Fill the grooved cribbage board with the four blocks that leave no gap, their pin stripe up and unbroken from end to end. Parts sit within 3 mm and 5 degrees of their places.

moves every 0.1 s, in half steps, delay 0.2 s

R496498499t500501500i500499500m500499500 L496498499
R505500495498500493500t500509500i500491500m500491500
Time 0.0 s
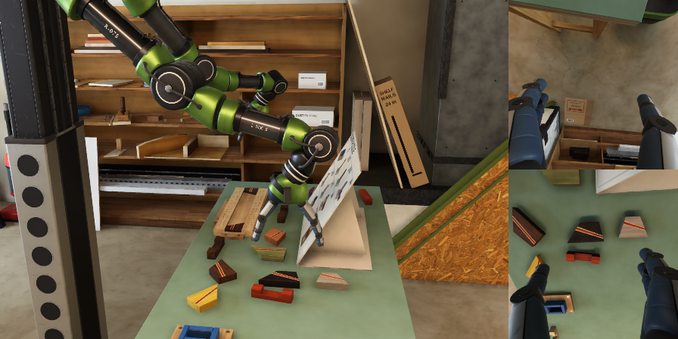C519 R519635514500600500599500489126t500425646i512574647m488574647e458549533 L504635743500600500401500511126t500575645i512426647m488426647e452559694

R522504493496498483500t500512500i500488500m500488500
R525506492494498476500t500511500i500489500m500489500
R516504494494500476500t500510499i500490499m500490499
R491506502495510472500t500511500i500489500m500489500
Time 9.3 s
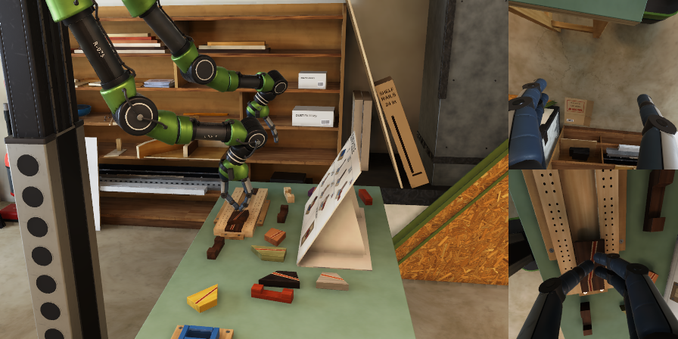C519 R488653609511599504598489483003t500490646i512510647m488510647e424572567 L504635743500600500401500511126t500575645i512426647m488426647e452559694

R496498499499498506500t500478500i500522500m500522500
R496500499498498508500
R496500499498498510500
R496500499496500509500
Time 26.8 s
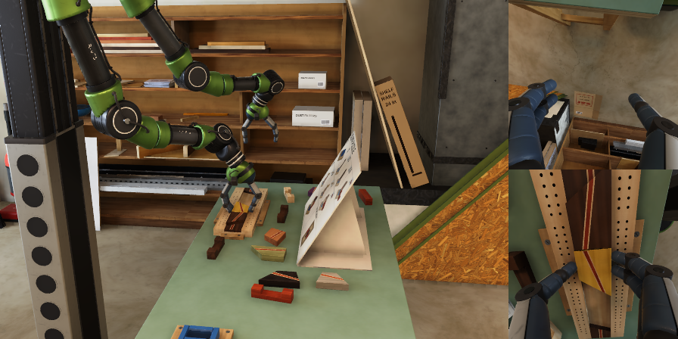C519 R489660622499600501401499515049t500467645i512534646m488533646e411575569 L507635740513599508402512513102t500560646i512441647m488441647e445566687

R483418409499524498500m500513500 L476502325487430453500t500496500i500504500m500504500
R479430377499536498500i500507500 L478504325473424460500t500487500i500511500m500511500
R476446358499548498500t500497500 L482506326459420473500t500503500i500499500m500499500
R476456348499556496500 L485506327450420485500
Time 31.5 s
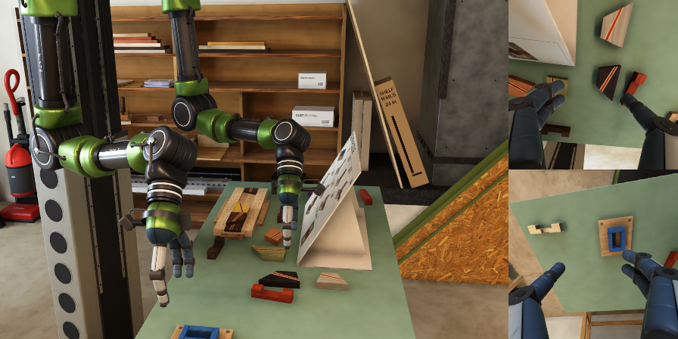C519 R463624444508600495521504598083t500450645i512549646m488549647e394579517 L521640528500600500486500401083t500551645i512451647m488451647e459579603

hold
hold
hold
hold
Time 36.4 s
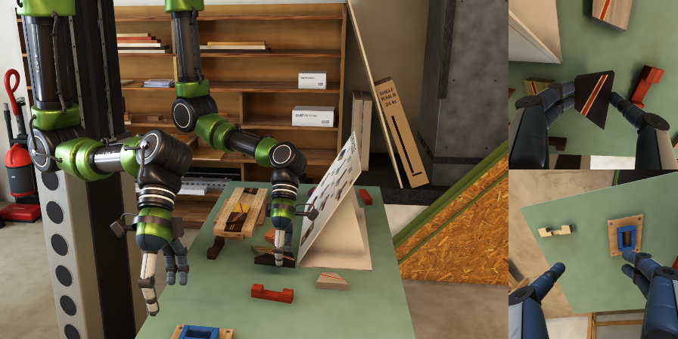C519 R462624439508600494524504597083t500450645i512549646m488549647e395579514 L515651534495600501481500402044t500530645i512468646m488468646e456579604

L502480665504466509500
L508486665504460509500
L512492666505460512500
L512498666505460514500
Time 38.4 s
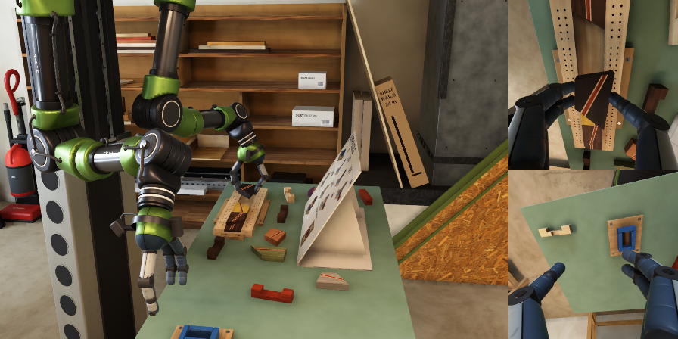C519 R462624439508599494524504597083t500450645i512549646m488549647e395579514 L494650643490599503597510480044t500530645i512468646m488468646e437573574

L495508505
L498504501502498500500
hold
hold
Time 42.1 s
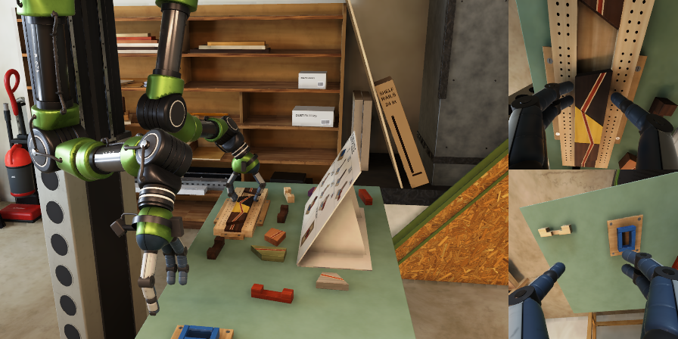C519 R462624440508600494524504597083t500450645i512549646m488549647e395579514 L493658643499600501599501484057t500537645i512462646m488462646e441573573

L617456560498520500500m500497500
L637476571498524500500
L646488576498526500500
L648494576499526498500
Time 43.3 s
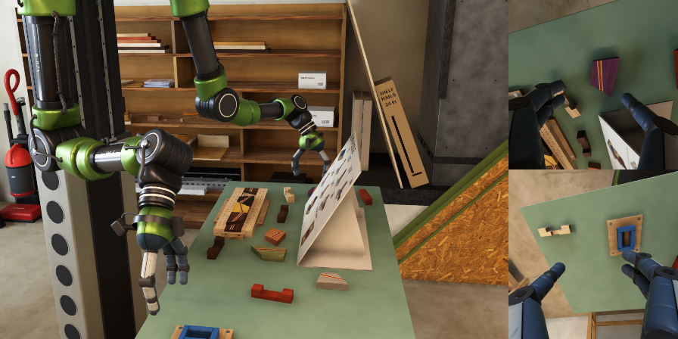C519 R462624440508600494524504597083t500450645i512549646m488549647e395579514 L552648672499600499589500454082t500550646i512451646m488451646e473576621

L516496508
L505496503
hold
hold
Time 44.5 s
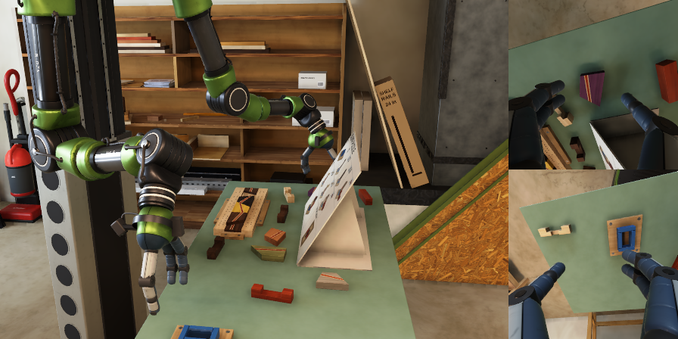C519 R462624440508599494524504597083t500450645i512549646m488549647e395579514 L558648676500600499588500453082t500550646i512451646m488451646e481573627

L482558481502498500500t500495500i500505500m500505500
L484562484t500495500i500505500m500505500
L487558486t500495500i500505500m500505500
L492546492500500498500t500495500i500505500m500505500
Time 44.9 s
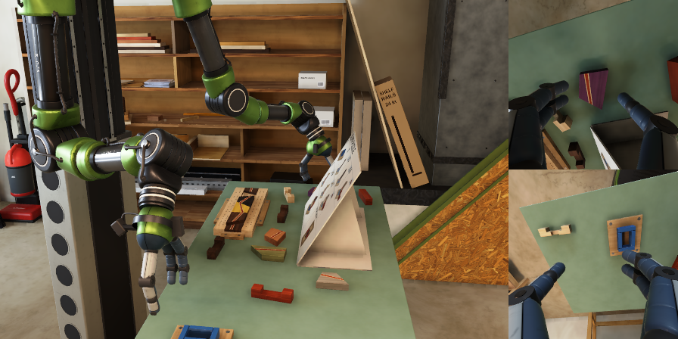C519 R462624440508600494524504597083t500450645i512549646m488549647e395579514 L556655673500600500588500453070t500544646i512458646m488457646e480573626

L495534495t500495500i500505500m500505500
L497520497t500495500i500505500m500505500
L496510499t500495500i500505500m500505500
Lt500495500i500505500m500505500
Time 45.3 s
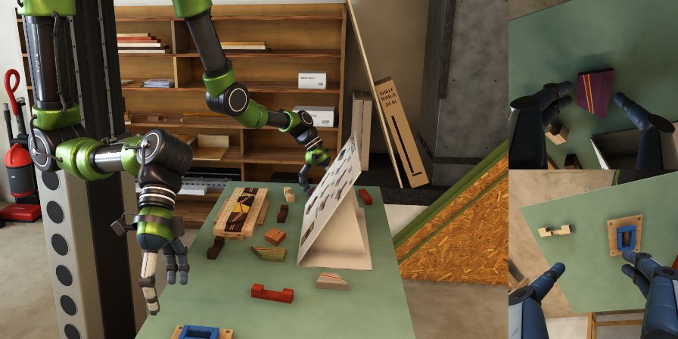C519 R462624440508600494524504597083t500450645i512549646m488549647e395579514 L555663672500600500588500453057t500538646i512464646m488463646e481573627

Lt500495500i500505500m500505500
Lt500495500i500505500m500505500
Lt500498500i500505500m500505500
Li500501500m500501500
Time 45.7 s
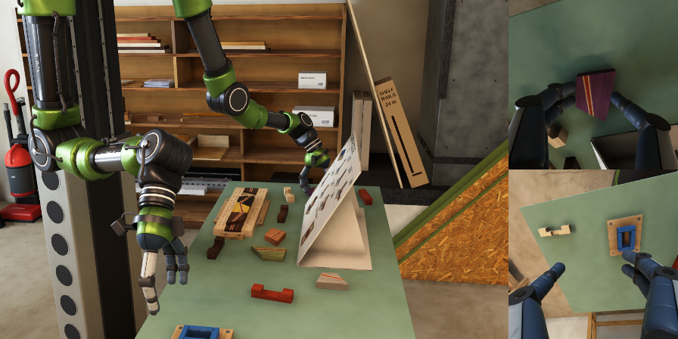C519 R462624440508599494524504597083t500450645i512549646m488549647e395579514 L555664672500600500588500453048t500533646i512468646m488468647e481573627

Lt500493498i500505499m500504499
Lt500486496i500509498m500509498
Lt500482495i500513497m500512497
hold
L498488500i500514497m500513497
L494472499500502500500
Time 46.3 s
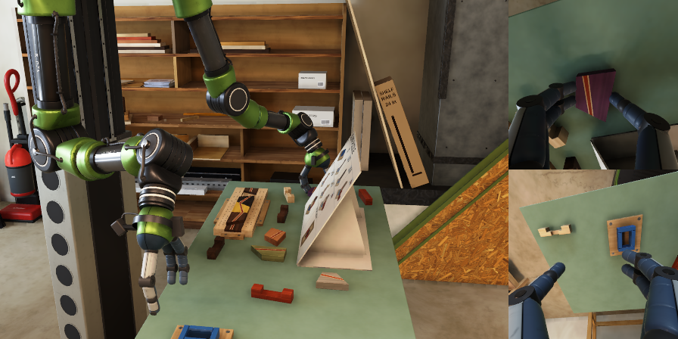C519 R462624440508600494524504597083t500450645i512549646m488549647e395579514 L555664672500600500588500453045t500531645i512469647m488469646e481573627

L483438496500512500500
L463410493500530498500
L441412487503562497500
L421432484505594495500
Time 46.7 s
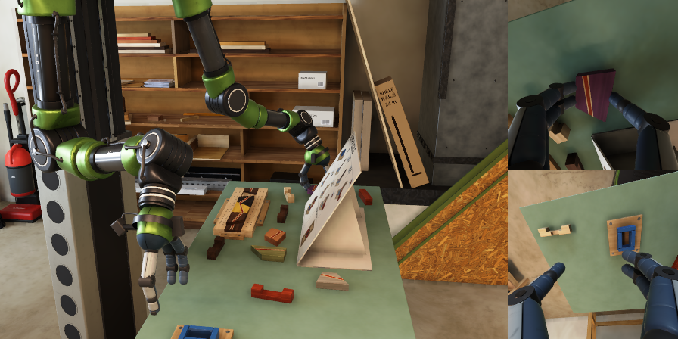C519 R462623440508599494524504597083t500450645i512549646m488549647e395579514 L555660672500600500588500452044t500531645i512469647m488469646e479574625

L414460483510618494500
L412478482515628491500
L414490481523630489500
L415496479530628487500
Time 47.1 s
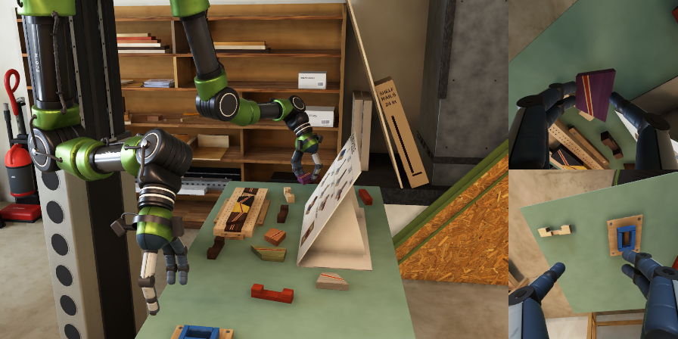C519 R462624440508599494524504597083t500450645i512549646m488549647e395579514 L543648669504600504553501415044t500531645i512469647m488469646e472576621

L415500477538628489500
L415500477543626492500
L415500477545626501500
L415498479543626511500
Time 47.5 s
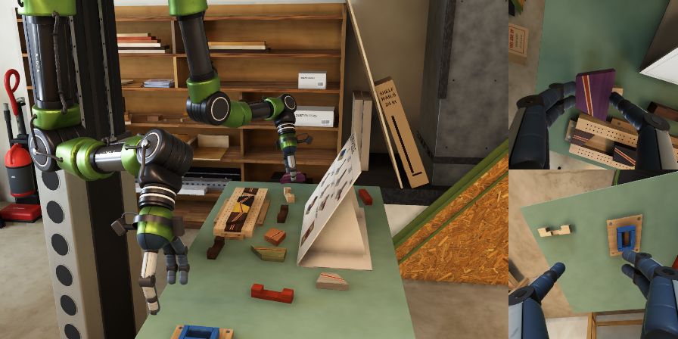C519 R462624440508600494524504597083t500450645i512549646m488549647e395579514 L530648667518597514487517402044t500531645i512469647m488469646e463579612

L416498481534626521500
L416500483527626532500
L416500483517628537500
L414502483508626541500
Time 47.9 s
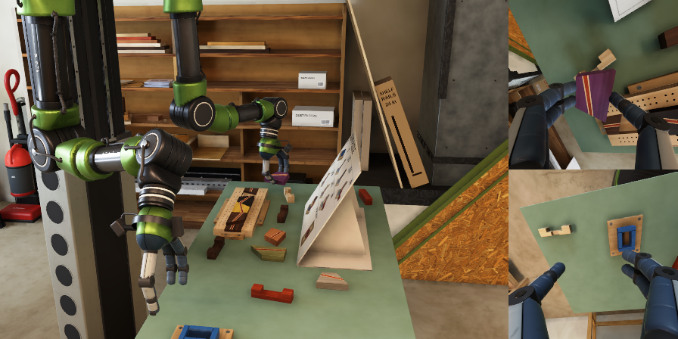C519 R462624440508599494524504597083t500450645i512549646m488549647e395579514 L519647664526594521435533432044t500531645i512469647m488469646e456579604

L407504483501610537500
L405510483497588530500
L421518484495556521500
L445522488497530512500
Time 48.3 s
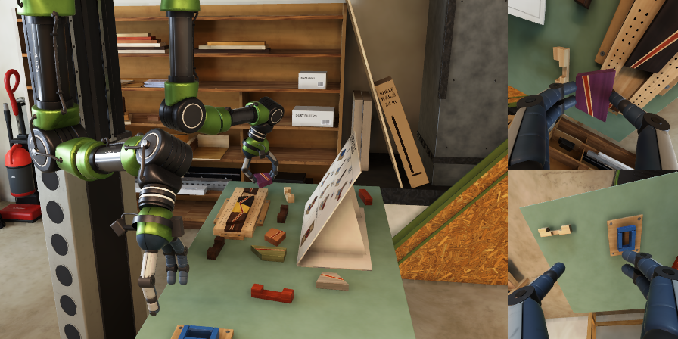C519 R462624440508599494524504597083t500450645i512549646m488549647e395579514 L506648662519597513403520491044t500531645i512469647m488469646e449579598

L470518495499512506500
L486514499
hold
L498504501
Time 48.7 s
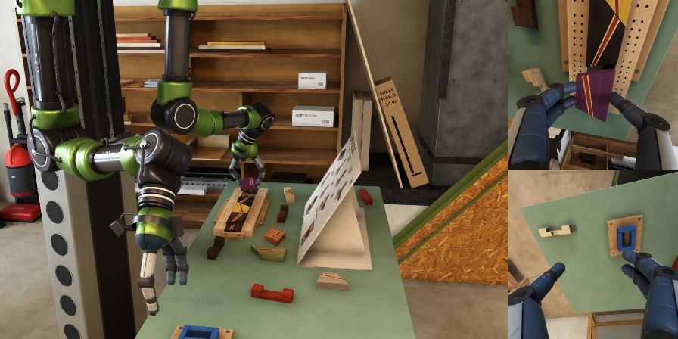C519 R462624440508599494524504597083t500450645i512549646m488549647e395579514 L495651659513599506402512515044t500531645i512469647m488469646e445578594

hold
hold
hold
L498508501
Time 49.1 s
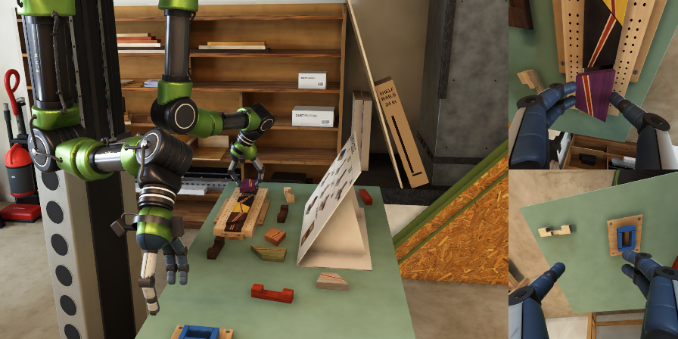C519 R462624440508599494524504597083t500450645i512549646m488549647e395579514 L495652660512599506402511515044t500531645i512469647m488469646e445578593

L499516504
L499524504499500498500
L499524504
L498524501
L498520500
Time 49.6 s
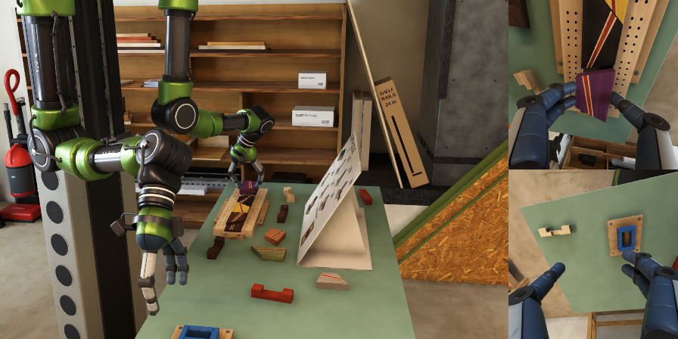C519 R462624440508599494524504597083t500450645i512549646m488549647e395579514 L495654660513599506402512515044t500531645i512469647m488469646e446578594

L497514497
L495508495
L493504494500500502500
L493502494499500506500
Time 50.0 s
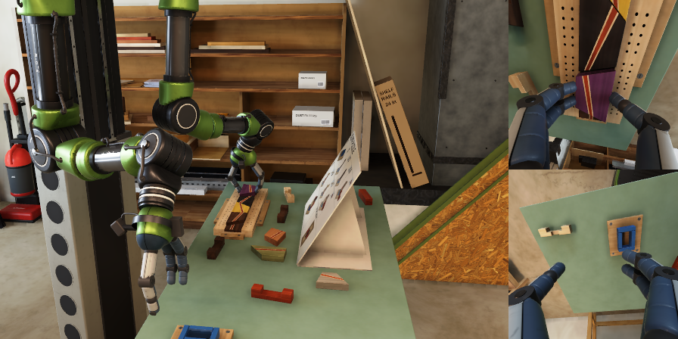C519 R462624440508599494524504597083t500450645i512549646m488549647e395579514 L495658660513599506402512515044t500531645i512469647m488469646e446578594

L495502497495500511500
L498504500492500515500
L500506502492500516500
L501506502492500516500
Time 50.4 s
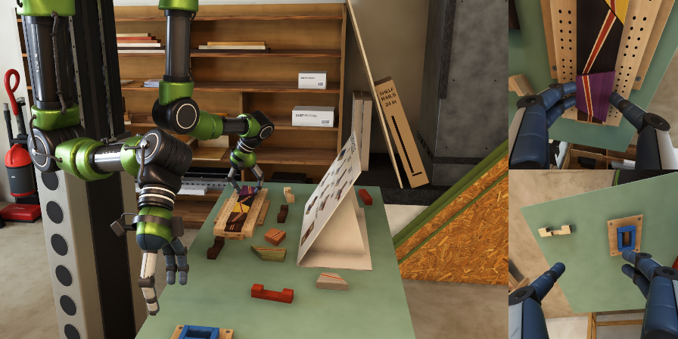C519 R462624440508599494524504597083t500450645i512549646m488549647e395579514 L494658659511599505402510515044t500531645i512469647m488469646e447578595

L501506502493500513500
L501504502
L501504502
L501506502
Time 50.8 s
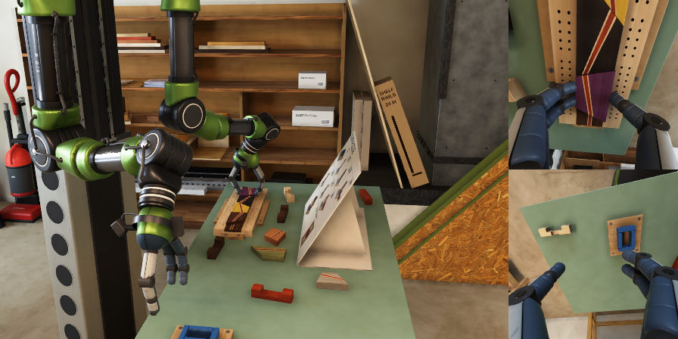C519 R462624440508600494524504597083t500450645i512549646m488549647e395579514 L494659659502600501401502515044t500531645i512469647m488469646e451579599

hold
L500504502
hold
hold
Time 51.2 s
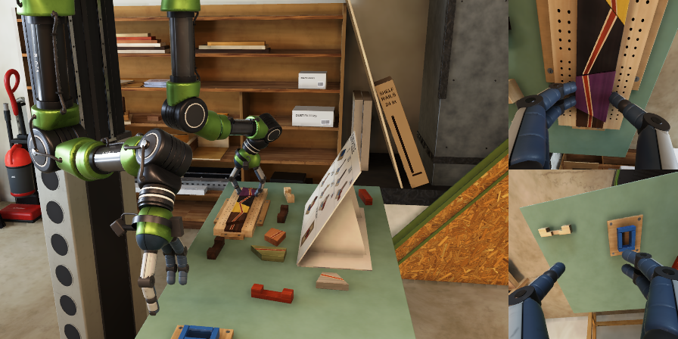C519 R462624440508599494524504597083t500450645i512549646m488549647e395579514 L495660659501600500401501515044t500531645i512469646m488469646e452579600

L500506502t500492499i500507499m500507499
Lt500499500i500500501m500500501
Lt500502500i500498500m500498500
L500502502t500503500i500497500m500497500
L500496502t500503500i500496500m500496500
L500484502502500500500t500508500i500491500m500491500
L498456500507500496500t500518500i500482500m500482500
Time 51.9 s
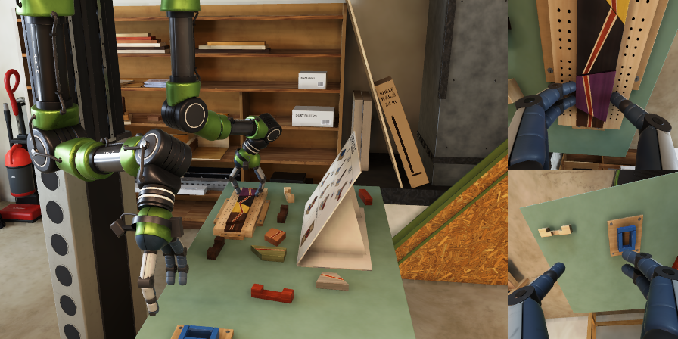C519 R462624440508599494524504597083t500450645i512549646m488549647e395579514 L495660659501600500401501515050t500534645i512467646m488467646e452579600

L496428499515500491500t500516500i500485500m500485500
L495402497525500484500t500510500m500490500
L495388495532500477500m500497500
L495390495532500477500i500499500
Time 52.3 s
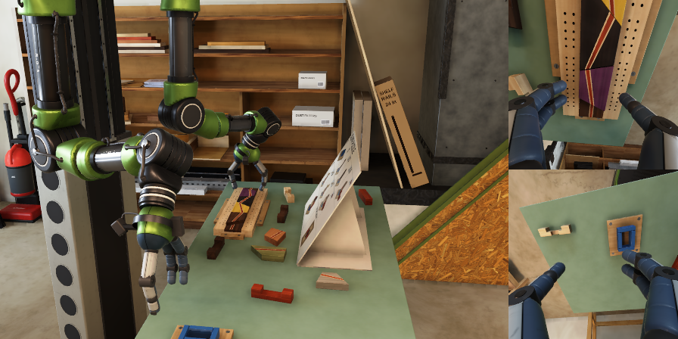C519 R462624440508599494524504597083t500450645i512549646m488549647e395579514 L495653660503600504401503515080t500549645i512452647m488452647e449579598

L497400497527500482500
L498424500517500488500
L500446502
L500468502
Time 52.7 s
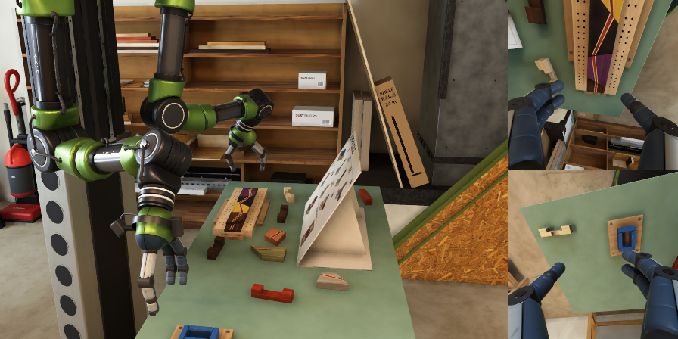C519 R462624439508599494524504597083t500450645i512549646m488549647e395579514 L495636659514597520402511516082t500550645i512451647m488451647e439577590

hold
hold
hold
hold
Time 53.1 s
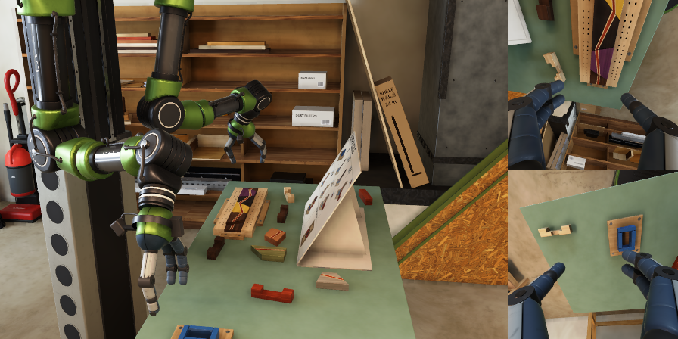C519 R462624440508599494524504597083t500450645i512549646m488549647e395579514 L495630659516596523402513516082t500550645i512451647m488451647e437576588

hold
hold
hold
L500500502
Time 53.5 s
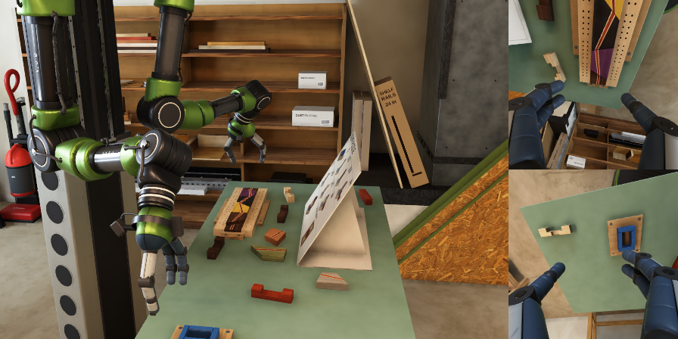C519 R462624440508599494524504597083t500450645i512549646m488549647e395579514 L495630659516596523402513516082t500550645i512451647m488451647e437576588

hold
hold
hold
hold
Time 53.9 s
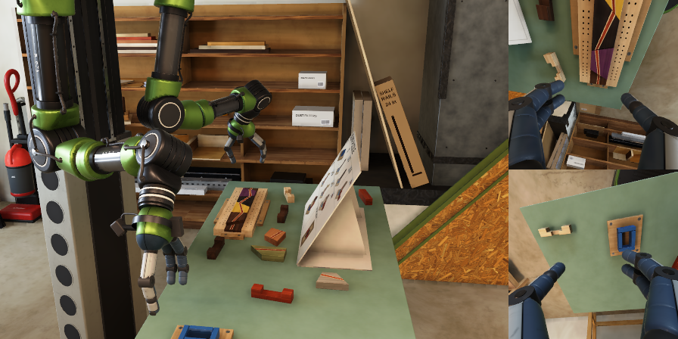C519 R462624440508599494524504597083t500450645i512549646m488549647e395579514 L495630659516596523402513516082t500550645i512451647m488451647e437576588

done
